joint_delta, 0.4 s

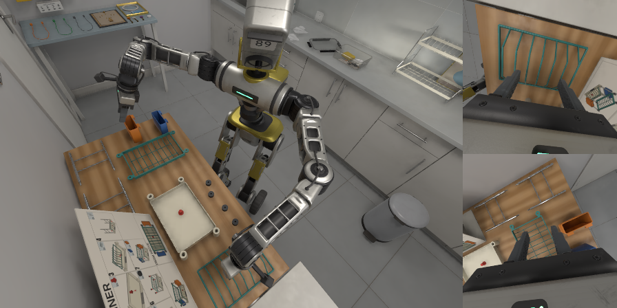R joints 107 73 -87 118 -101 100 -104, 426 -365 252, 35 -24 -91, -57 -82 0, 44. L joints 90 32 -96 50 -87 86 -95, 593 296 99, 0 1 -100, 92 -38 0, 76. Torso joints 376. Base. Camera 739 303 852, -54 -28 -79, -55 84 7

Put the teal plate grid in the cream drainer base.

R500499500499500501500500 L492498503491504495493500 B500500500
